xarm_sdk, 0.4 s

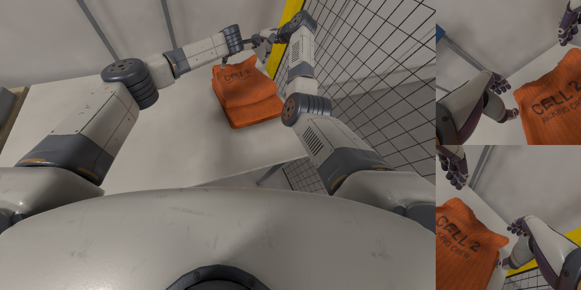R 819 -198 989, 23 12 -97, 84 48 26, 76, tips 15 1 125, 21 92 126, 4 92 125, -13 93 122, -28 94 107. L 756 -11 989, 25 7 -97, -92 -28 -26, 50, tips 15 -14 124, 21 -79 125, 4 -79 125, -12 -80 122, -28 -82 109. Base. Head 0 63. Camera 113 0 1409, 45 0 -89, 0 -100 0
right.set_servo_cartesian([819.4, -197.5, 989.1, 164.9, 0.3, 119.5])
right.set_gripper_position(674)
right.move_thumb(14.9, 1.2, 124.5)
right.move_index(20.9, 92.1, 125.7)
right.move_middle(3.8, 92.4, 125.4)
right.move_ring(-12.8, 93.0, 121.5)
right.move_little(-28.0, 94.2, 107.3)
left.set_servo_cartesian([756.4, -10.6, 989.1, -164.9, -0.1, -73.1])
left.set_gripper_position(442)
left.move_thumb(14.6, -14.4, 124.4)
left.move_index(20.7, -79.4, 125.1)
left.move_middle(3.9, -79.2, 125.2)
left.move_ring(-12.2, -80.0, 121.7)
left.move_little(-27.9, -82.1, 109.3)
base.move(0.0, 0.0, 0.0)
head.move(0.1, 63.1)

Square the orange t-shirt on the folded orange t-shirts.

right.set_servo_cartesian([806.5, -204.3, 992.7, 167.2, 0.2, 120.1])
right.move_thumb(15.0, 1.7, 124.1)
right.move_index(20.8, 91.7, 125.5)
right.move_middle(3.8, 92.3, 125.1)
right.move_little(-27.4, 93.7, 107.4)
left.set_servo_cartesian([741.0, -14.5, 991.8, -167.6, -0.1, -73.2])
left.set_gripper_position(440)
left.move_thumb(14.5, -14.4, 124.7)
left.move_index(20.6, -79.6, 125.1)
left.move_middle(3.9, -79.4, 125.2)
left.move_ring(-12.2, -80.2, 121.7)
left.move_little(-27.9, -82.2, 109.3)
base.move(0.0, 0.2, 0.0)
head.move(0.0, 62.9)
